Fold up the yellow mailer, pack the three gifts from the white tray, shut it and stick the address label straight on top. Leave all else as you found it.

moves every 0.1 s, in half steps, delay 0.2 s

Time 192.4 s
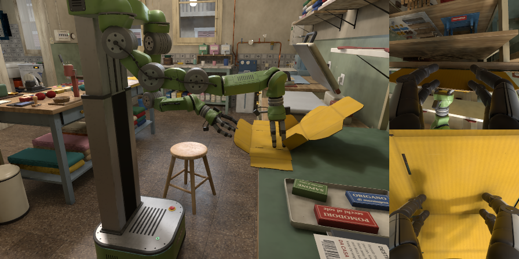C519 R585597490515599497523500597107t518439647i518561647m482560647r482439647e499536493 L544595523580542458546501589059t518538647i518463647m482462647r482537647e437578600

L547472488
L549482487
Rt500503500 L550492486
Ri500497501 L547500488
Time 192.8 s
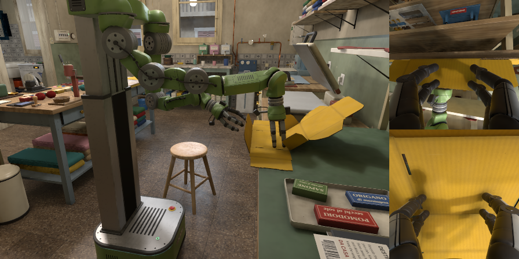C519 R585597490515599497524500597107t518439647i518561647m482560647r482439647e499536493 L552589522580542458546501589060t518538647i518463647m482462647r482537646e442578596

L543504490r500502501
Rt500504501i500496501 L537508491
L538502489500502500500r500503501
L549480484500508500500r500503501
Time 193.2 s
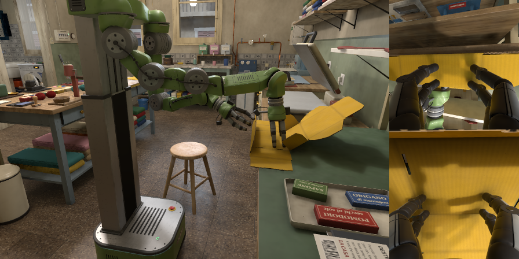C519 R585597490515599497523499597107t518439646i518562646m482560647r482439647e499536493 L560589520581542458546500589060t518538647i518463647m482462647r482537646e448578590

L558462481502512501500
Rt499504501 L552476484502514501500r500500501
L537506491500514500500r500499500
Ri500495502 L525522495500510500500
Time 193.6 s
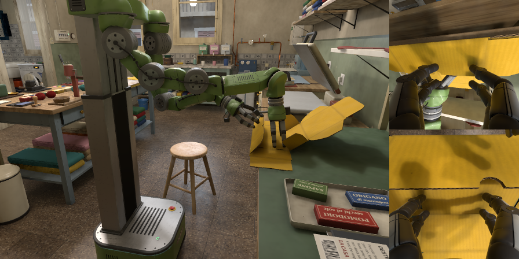C519 R585597490515599497524500597107t519439646i518562646m482560647r482439647e499536493 L570584516578542453551500586058t519536646i518462647m482462647r482539647e458577584

L515520496t500503501
L498504496500496500500
Rt500505501 L479494498499492502500t500506502
Ri500495502 L466504504499492502500t500506501
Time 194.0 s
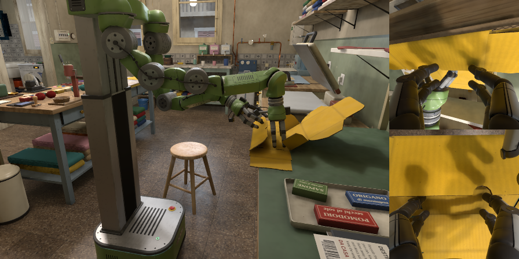C519 R585597490516599497525499597107t518439646i518561646m482560647r482439647e499536493 L572584516577542452553499585056t518535646i518462647m482462647r482538647e459577584

L459520511499492502500
Ri500494502 L455532513500492500500
L455532513500494500500
Rt499505502 L450522514t501500500
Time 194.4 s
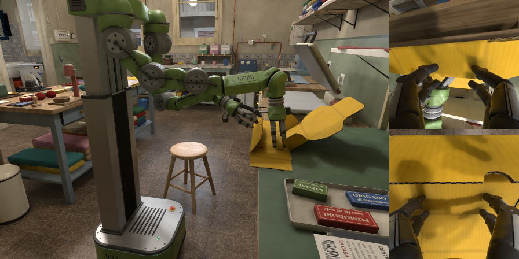C519 R586597490515599497524499597107t519439646i518562646m482560647r482439647e499536493 L564586518580542457548500588062t518540647i518462647m482462647r482538647e452578587

L443510513t500498500
Ri500493502 L438514514
L442522512t500498500
L464518507
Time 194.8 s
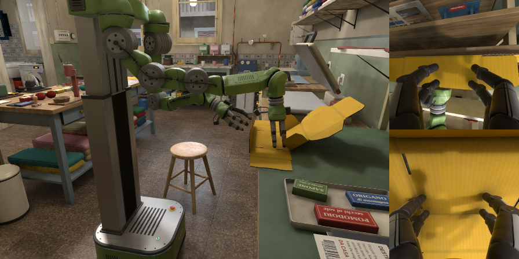C519 R586597490515599497524500597107t519439647i518562647m482560647r482439647e499536493 L554589521580542458547500588061t519539647i518462647m482462647r482538647e445578592

hold
L501502498
hold
L502502501501498503500t500503500i500497500m500497500r500503500
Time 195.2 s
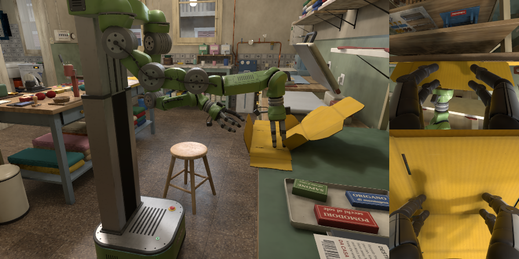C519 R585597490515599497524500597107t518439647i518561646m482560647r482439647e499536493 L547591523580542458547500588060t519538647i518462647m482462647r482538647e439577598

Rt499506501 L505500511506494513500t500508500i500491500m500491500r500509500
Ri500493502 L506500521508488524500t500514500i500486500m500486500r500514500
L507500526509486530500t500517500i500483500m500483500r500517500
L506500528511486531500t500515500i500484500m500484500r500515500
